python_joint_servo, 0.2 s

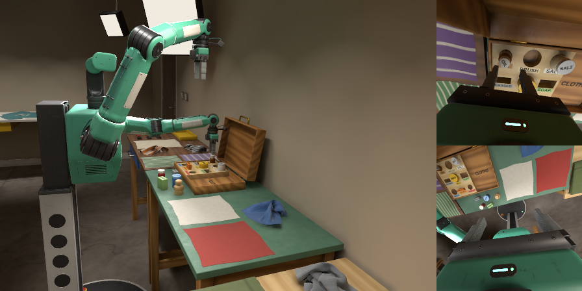R joints 156 9 -125 70 -25 102 -134, 499 -44 606, 0 0 -100, 0 -100 0, 110. L joints 70 45 -57 65 69 -101 13, 711 460 119, -1 1 -100, 0 -100 -1, 48. Torso joints 650. Base. Camera 151 -1482 648, 29 93 -24, 96 -29 3
right.servo_j([2.730, 0.162, -2.176, 1.219, -0.438, 1.783, -2.335])
right.gripper.move(0.110)
left.servo_j([1.222, 0.794, -0.989, 1.132, 1.201, -1.760, 0.229])
left.gripper.move(0.048)
torso.move(0.650)
base.move(0.000, 0.000, 0.000)

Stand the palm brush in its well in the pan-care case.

right.servo_j([2.729, 0.162, -2.176, 1.218, -0.438, 1.783, -2.335])
left.servo_j([1.179, 0.827, -0.967, 1.308, 1.227, -1.799, 0.359])
